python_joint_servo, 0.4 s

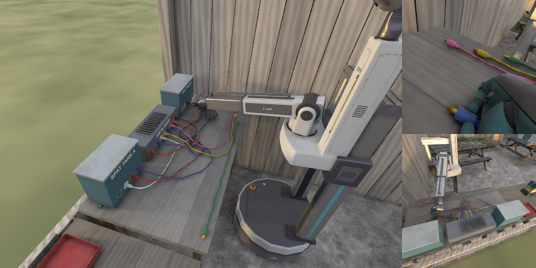R joints 17 77 221 -31 -101 167, 610 -308 -5, 10 -40 -91, -99 -9 -7, 0, tips 18 34 102, 21 60 103, 6 36 85, -8 31 76, -18 32 69. Torso joints 662. Base. Camera 410 1046 902, 15 -77 -62, -98 -21 2
arm.servo_j([0.305, 1.337, 0.221, -0.547, -1.767, 2.916])
arm.gripper.move(0.000)
arm.move_thumb(0.018, 0.034, 0.102)
arm.move_index(0.021, 0.060, 0.103)
arm.move_middle(0.006, 0.036, 0.085)
arm.move_ring(-0.008, 0.031, 0.076)
arm.move_little(-0.018, 0.032, 0.069)
torso.move(0.662)
base.move(0.000, 0.000, 0.000)

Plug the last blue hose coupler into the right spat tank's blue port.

arm.servo_j([0.305, 1.353, 0.219, -0.551, -1.778, 2.904])
arm.move_thumb(0.019, 0.046, 0.098)
arm.move_index(0.021, 0.049, 0.098)
arm.move_middle(0.006, 0.033, 0.078)
arm.move_ring(-0.008, 0.029, 0.070)
arm.move_little(-0.016, 0.031, 0.062)
